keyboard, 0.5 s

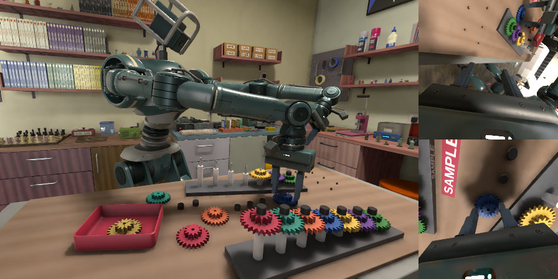R 208 242 498, 0 100 1, -78 0 62, 46. L 364 142 766, -59 74 -31, -66 -67 -33, 60. Base. Camera 278, 0 20 98, 100 -2 0

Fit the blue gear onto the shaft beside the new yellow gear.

R> f4 x40
